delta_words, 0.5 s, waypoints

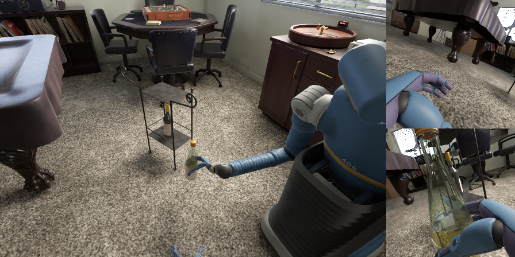R -19 990 913, -89 46 -2, -9 -13 99, 79, tips 14 -3 144, 22 90 142, 5 93 143, -12 94 138. L -17 1102 489, -7 41 91, 99 11 3, 116, tips 15 24 140, 23 -107 142, 6 -107 142, -10 -108 137. Camera 1270, 0 60 80, 100 0 0

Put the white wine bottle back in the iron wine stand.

R right 2 up 94 away 169 tipaway 2 cw 18 tipleft 5 close 16t503539502i499470495m501483497r501490499 L right 0 open 1t500501500i500500500m500499500r500499500
